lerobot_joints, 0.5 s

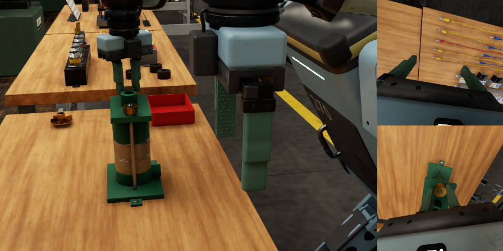R joints 151 31 -112 94 -63 84 118, 524 -155 208, -1 0 -100, -88 -48 1, 28. L joints 19 119 30 96 121 -102 20, 420 458 327, 0 0 -100, 0 100 0, 110. Torso joints 360. Base. Camera 520 867 516, -12 -92 -37, -99 13 -1
{"right_j1.pos": 151.4, "right_j2.pos": 30.6, "right_j3.pos": -111.9, "right_j4.pos": 94.2, "right_j5.pos": -63.4, "right_j6.pos": 84.0, "right_j7.pos": 118.5, "right_grip.pos": 26, "left_j1.pos": 19.3, "left_j2.pos": 118.8, "left_j3.pos": 30.0, "left_j4.pos": 96.5, "left_j5.pos": 120.7, "left_j6.pos": -102.0, "left_j7.pos": 20.3, "left_grip.pos": 100, "t1.pos": 359.9, "forward.pos": 0.0, "left.pos": 0.0, "turn_left.pos": 0.0}

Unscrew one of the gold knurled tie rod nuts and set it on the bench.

{"right_j1.pos": 145.4, "right_j2.pos": 32.4, "right_j3.pos": -103.5, "right_j4.pos": 94.4, "right_j5.pos": -68.8, "right_j6.pos": 88.8, "right_j7.pos": 52.6, "right_grip.pos": 20, "left_j1.pos": 19.2, "left_j2.pos": 118.8, "left_j3.pos": 29.9, "left_j4.pos": 96.5, "left_j5.pos": 120.7, "left_j6.pos": -101.8, "left_j7.pos": 20.3, "left_grip.pos": 100, "t1.pos": 360.7, "forward.pos": 0.0, "left.pos": -0.2, "turn_left.pos": 0.0}
